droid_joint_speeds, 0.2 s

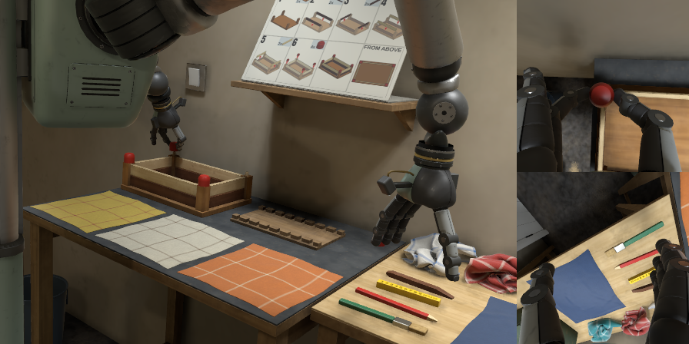R joints -53 133 27 104 -52 16 49, 508 -379 168, 0 0 -100, 0 100 0, 126, tips 0 -75 145, 23 74 147, 0 74 147, -23 74 147. L joints 97 94 -116 93 -46 -17 -163, 470 679 123, 40 27 -87, 40 -91 -10, 24, tips 0 21 144, 23 -83 144, 0 -22 146, -23 -79 145. Torso joints 790. Base. Camera -138 -969 480, 48 85 -24, 88 -47 9

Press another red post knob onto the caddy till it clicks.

[0.00, 0.00, 0.00, 0.00, 0.00, 0.00, 0.00, 0.00, 0.000, 0.000, 0.000, 0.000, 0.000, 0.000, 0.000, 0.000, 0.000, 0.000, 0.000, 0.000, -0.02, -0.03, -0.02, -0.05, 0.02, 0.07, 0.01, 0.92, 0.000, 0.000, 0.000, 0.000, 0.000, 0.000, 0.000, 0.000, 0.000, 0.000, 0.000, 0.000, 0.000, 0.000, 0.000, 0.00]
